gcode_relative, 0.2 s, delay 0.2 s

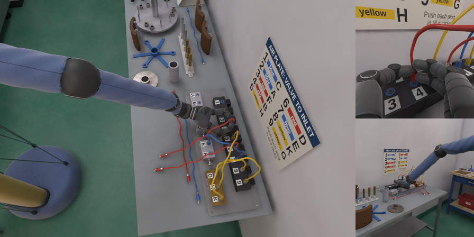R 247 -1311 80, -15 -98 -11, -98 16 -6, 1, tips 0 -15 160, 15 4 161, -15 12 161. Base. Camera -252 -1130 1041, 46 7 -88, 13 -99 -1

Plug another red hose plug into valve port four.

G91 G1 X0.3 Y1.5 Z5.1 A0.0 B0.0 C0.0 S0.0
M100 (thumb) 0.0 -3.3 2.9
M100 (index) 0.0 2.7 2.2
M100 (middle) 0.0 3.0 2.0
